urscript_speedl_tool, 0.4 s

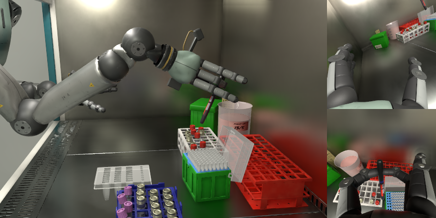R 148 141 760, 88 45 16, 22 -9 -97, 5, tips 0 -14 128, 23 84 143, 0 8 128, -23 78 145. L -209 245 1115, 99 7 -13, -15 44 -89, 126, tips 0 76 145, 23 -74 147, 0 -74 147, -23 -74 147. Camera 374, 0 25 97, 100 0 0

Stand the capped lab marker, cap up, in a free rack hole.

speedl(in_tool([-0.024, -0.238, -0.034, -0.02, 0.43, 0.03]), a=5) # right
rq_move(255) # right
set_thumb([0.000, 0.000, 0.000]) # right
set_index([0.000, 0.000, 0.000]) # right
set_middle([0.000, 0.000, 0.000]) # right
set_ring([0.000, 0.000, 0.000]) # right
speedl(in_tool([0.000, 0.000, 0.000, 0.00, 0.00, 0.00]), a=5) # left
rq_move(0) # left
set_thumb([0.000, 0.000, 0.000]) # left
set_index([0.000, 0.000, 0.000]) # left
set_middle([0.000, 0.000, 0.000]) # left
set_ring([0.000, 0.000, 0.000]) # left
